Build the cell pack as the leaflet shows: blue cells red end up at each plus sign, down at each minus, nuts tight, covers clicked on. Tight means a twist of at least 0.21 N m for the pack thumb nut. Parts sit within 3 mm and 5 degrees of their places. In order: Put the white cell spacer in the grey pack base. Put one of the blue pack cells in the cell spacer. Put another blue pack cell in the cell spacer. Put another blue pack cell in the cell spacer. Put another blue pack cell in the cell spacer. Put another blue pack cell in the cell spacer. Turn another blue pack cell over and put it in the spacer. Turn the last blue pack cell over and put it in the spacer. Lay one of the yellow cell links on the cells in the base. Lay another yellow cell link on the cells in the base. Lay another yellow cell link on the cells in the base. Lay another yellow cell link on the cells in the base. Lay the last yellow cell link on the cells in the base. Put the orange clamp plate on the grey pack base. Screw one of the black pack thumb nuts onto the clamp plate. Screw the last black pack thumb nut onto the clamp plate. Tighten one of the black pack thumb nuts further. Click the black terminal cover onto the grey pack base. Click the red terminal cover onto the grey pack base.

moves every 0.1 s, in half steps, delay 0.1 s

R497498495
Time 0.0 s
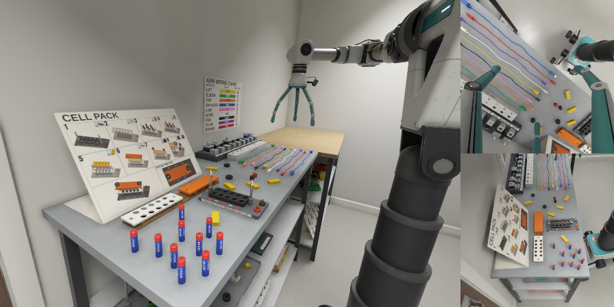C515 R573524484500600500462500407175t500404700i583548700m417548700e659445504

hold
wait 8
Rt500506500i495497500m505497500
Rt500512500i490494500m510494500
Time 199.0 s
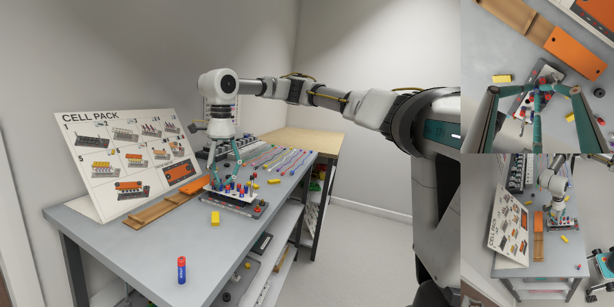C515 R496565396503600501547498588014t500486698i510506699m488507699e563491450

hold
Rt500501500i502500501
hold
hold
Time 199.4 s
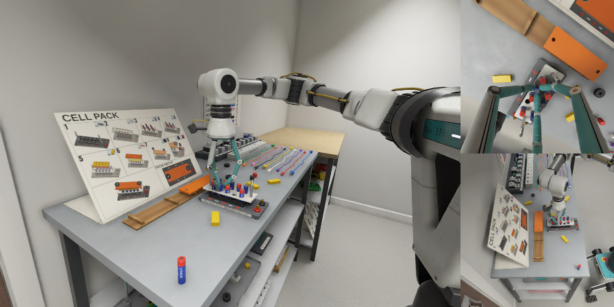C515 R496565396503600501547498588014t500487698i511506699m488507699e563491450

R500486494498500499500t500498500i503501500m499501500
R497476482497498497500t500494500i509504500m495503500
R489468453492494493500t500494501i510505500
R481472421485488487500t500496501i510505500
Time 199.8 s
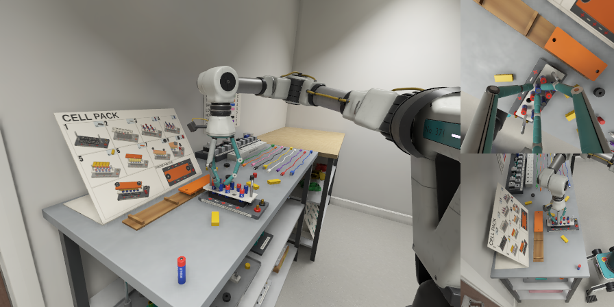C515 R496563393504600499547499589025t500481699i517510699m484510699e561490449

R472478389480484483500t500498501i505502501m498501501e423500451
R465484368475480478500i498500500
R463486355474480477500i496498500
R465492349472478477500
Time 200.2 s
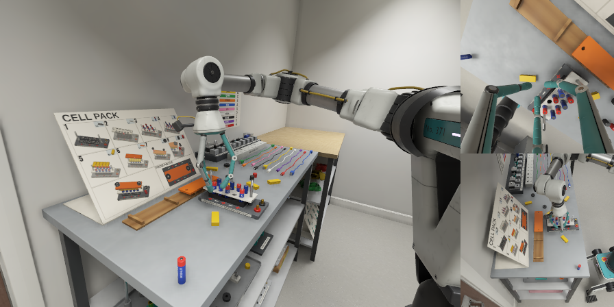C515 R491560374516598488538505592030t500480700i520511700m482511700e547490440

R463496348470480476500
R463498348470480476500
R463500348470480476500
R464504351471478479500e415546390
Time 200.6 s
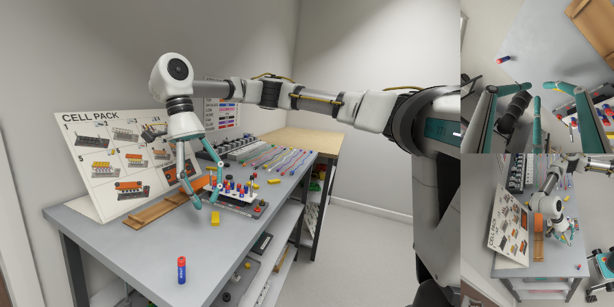C515 R486559349531592475528516595029t500480700i518510699m482511700e531497424

R466506358473480479500e425544389
R470508374474482482500
R479512404481488486500
R488514438488492492500
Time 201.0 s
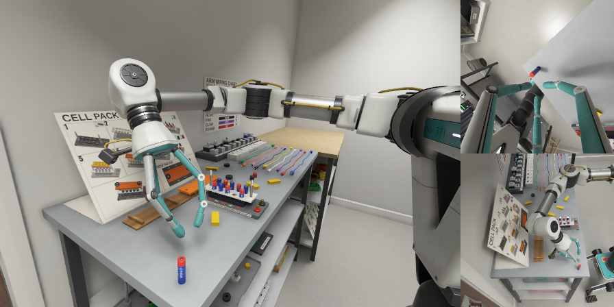C515 R482560330543584468521525594029t500480700i518510699m482511700e521502411

R495510467
hold
hold
hold
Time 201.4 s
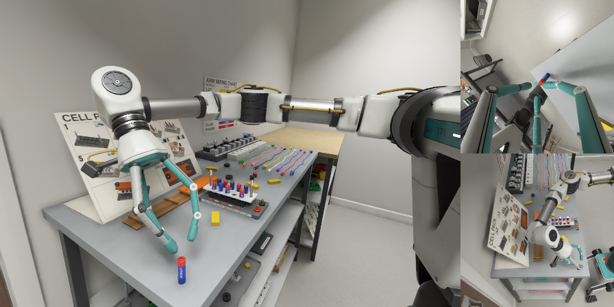C515 R481561324546582466520528594029t500480700i518510699m482511700e518506404

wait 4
R501520496498500499500
R501540496
R501556496
R501556498
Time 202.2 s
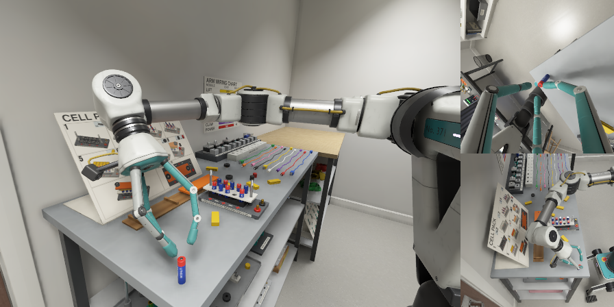C515 R481564324546582465520529594029t500480700i518510699m482511700e518507404

R503540497
hold
hold
hold
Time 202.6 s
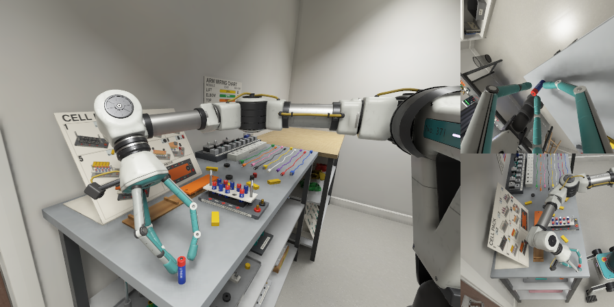C515 R481571324546582465520529594029t500480700i518510699m482511700e518512404

hold
Rt500503500i498499500m503498500
R501498498t500505500i496498500m505497500
Rt500505500i496498500m505497500
Rt500505500i496498500m504497500
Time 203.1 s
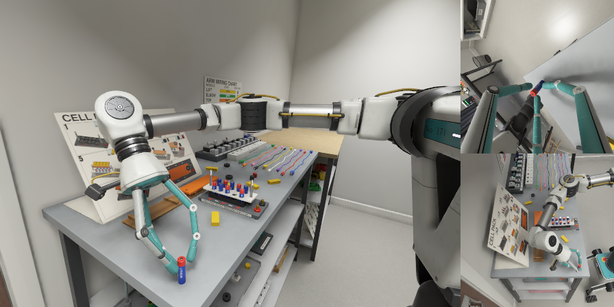C515 R481572324546582465520529594023t500483700i516509699m485509700e518512404

Rt500502500m503498499
Rt500504498i495497498m506496497
hold
Rt500505499i496498499m505496499
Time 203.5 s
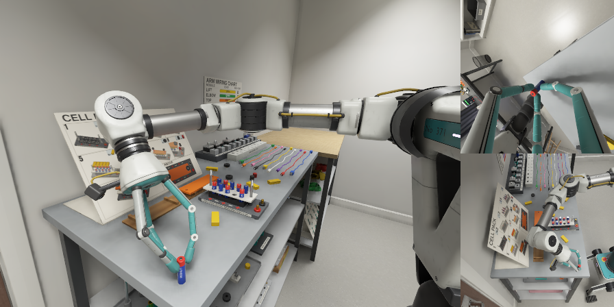C515 R481571324546582465520529594014t500486699i512507699m489507699e518512404

Rm503495499
hold
Rt500504499
hold
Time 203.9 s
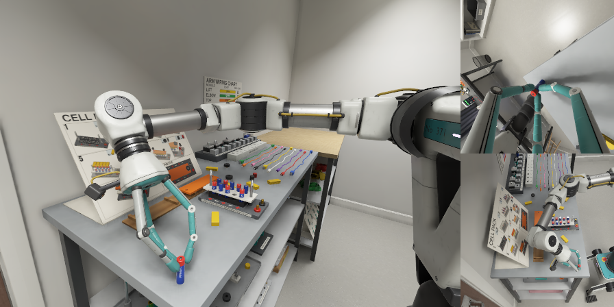C515 R481571324546582465520529594011t500487699i509505698m489507699e518512404

hold
R504486501505500506500
R509474505509500511500
R517468514521500527500m503495499
R525472520533500542500t500503499
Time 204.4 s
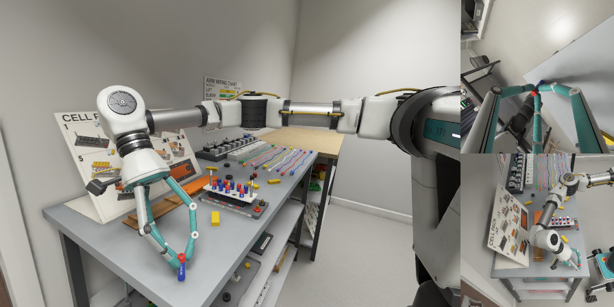C515 R481569325541585468518526595011t500487699i508505698m489507699e519508406

R534482527543500557500i501500500m502495499
R539490531549500565500e533388535
R540498533550500568500e533386523
R540502533552500568500e527384500
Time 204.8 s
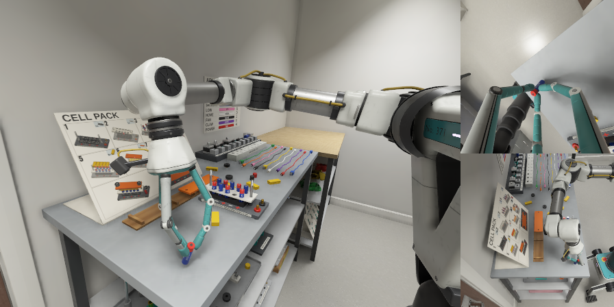C515 R484568332510599492513506599012t500487699i509505698m489507700e524491412

R539510535552500568500i499500500m504495498
R539514535554500569500t500504499
R539518535554498569500
R539524535554498569500
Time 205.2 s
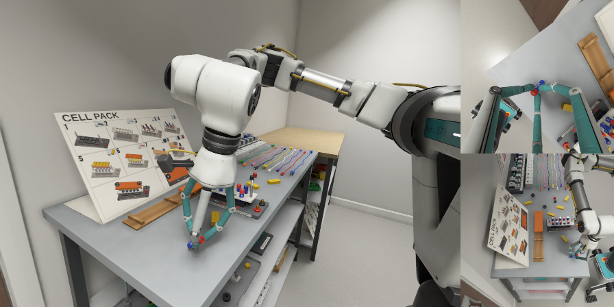C515 R488570339477596518514485598011t500487699i508505698m489507700e526477409

R536530534551500566500t500503499m503495498
R532534531546500562500i501500500m503496499
R523536522533500548500m502496499
R515534513522500532500m503496499
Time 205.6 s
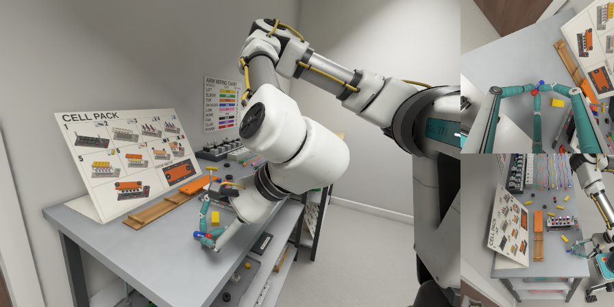C515 R491574346446573542523465591012t500487699i509505698m488507700e522468390

R508526507m504495498
Rt500504499i499500500m505495498
R503504499
hold
